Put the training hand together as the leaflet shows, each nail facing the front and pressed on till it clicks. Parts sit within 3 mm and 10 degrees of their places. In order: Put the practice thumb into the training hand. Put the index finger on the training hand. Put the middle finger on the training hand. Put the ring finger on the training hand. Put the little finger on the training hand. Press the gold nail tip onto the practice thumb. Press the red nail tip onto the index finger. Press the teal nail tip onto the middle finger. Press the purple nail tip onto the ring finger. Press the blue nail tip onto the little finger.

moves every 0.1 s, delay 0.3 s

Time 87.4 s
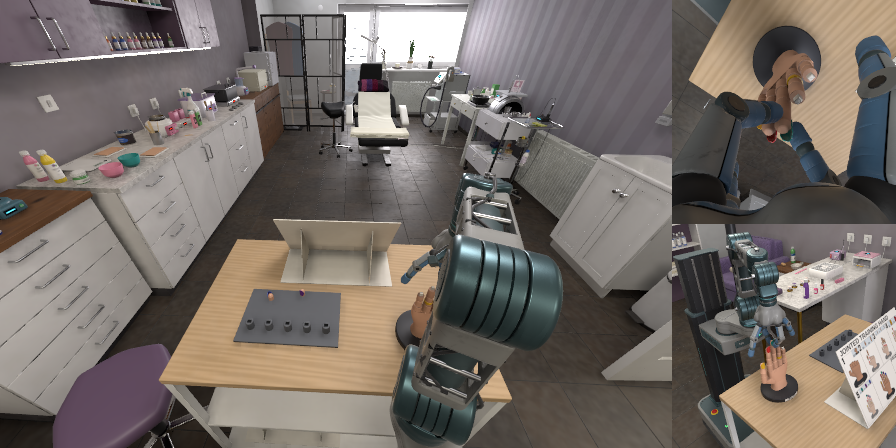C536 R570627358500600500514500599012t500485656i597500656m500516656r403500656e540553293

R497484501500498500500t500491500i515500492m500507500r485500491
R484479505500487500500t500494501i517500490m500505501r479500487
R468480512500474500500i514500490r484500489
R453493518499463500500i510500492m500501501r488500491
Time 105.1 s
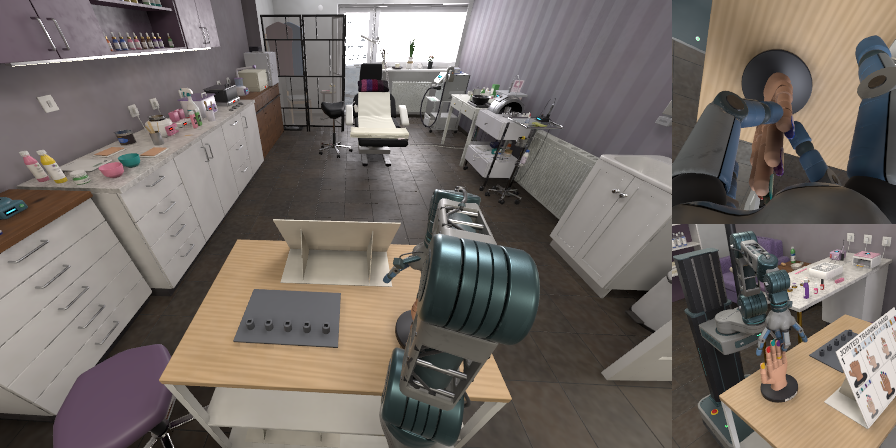C536 R558637360500600500544500590011t500485655i597500656m500515656r403500655e535553294

R500502500t500513493m500478486
R500500500t500501500m500501500
R500500500t500498500m500502500
R500499500t500496500m500504500
R500493500t500488500i508500496m500510500r492500496
R500485500t500475501i515500491m500524500r486500493
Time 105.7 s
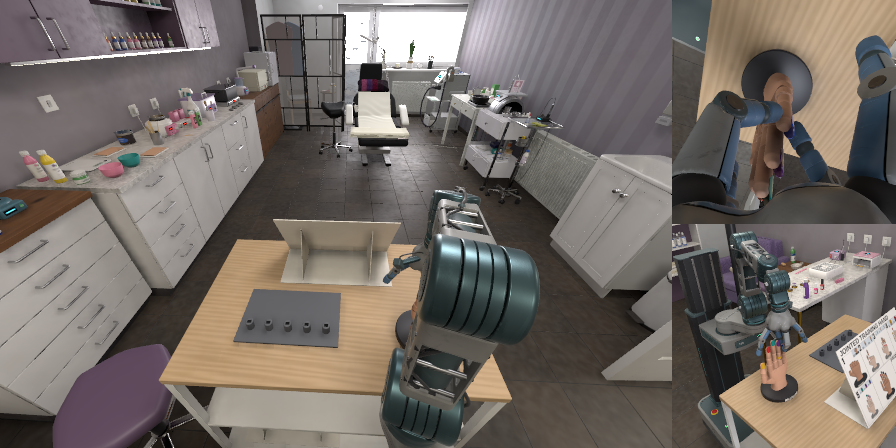C536 R558637359500600500544500590013t500484656i597500656m500516656r403500655e535553294

R501473498t500481501i517500490m500519500r481500489
R502461494t500489501i516500489m500512500
R504453484i513500491r488500491
R506450474i510500492r491500492
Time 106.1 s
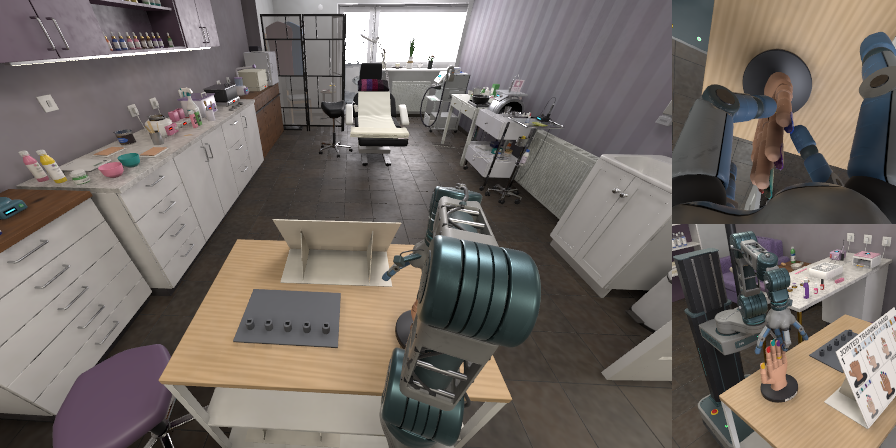C536 R558634359500600500544500590037t500471656i603500653m500527657r397500653e535553293

R508454464r493500494
R510464458i503500497
R510479458
R508492463499500500500r499500499
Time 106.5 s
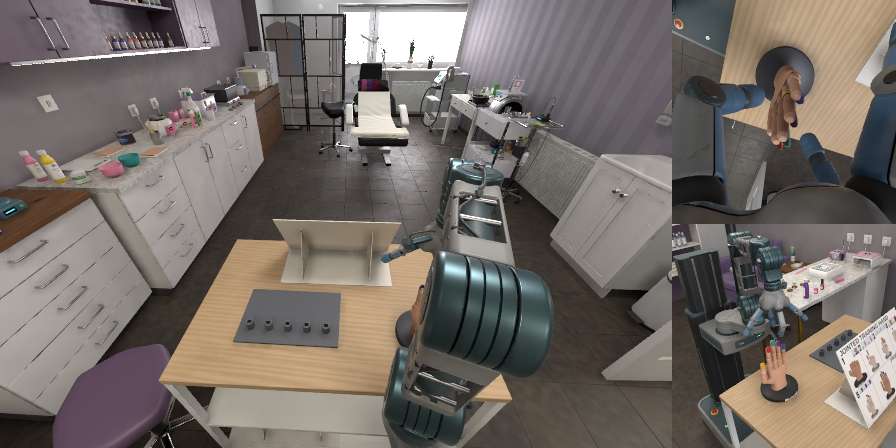C536 R560615353500600500544500590060t500460657i621500641m500539657r381500642e533554286

R506503475
R503508487
R501507495
hold
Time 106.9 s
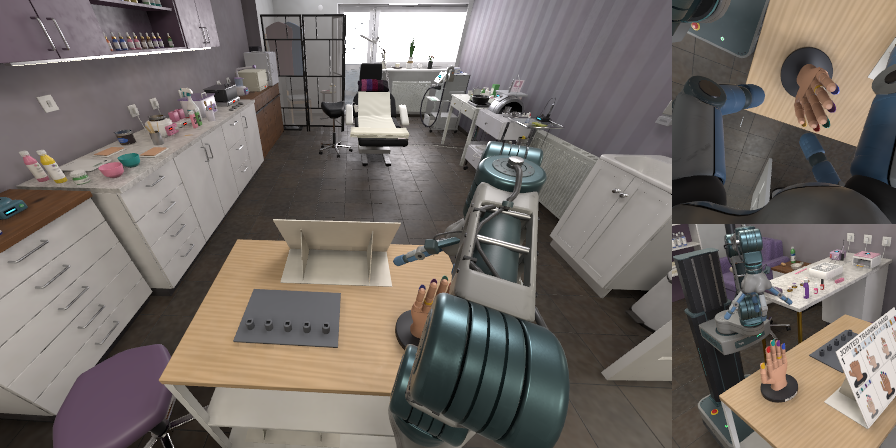C536 R563605336500600501544499590060t500460657i624500639m500539657r377500638e529557275

hold
hold
hold
hold
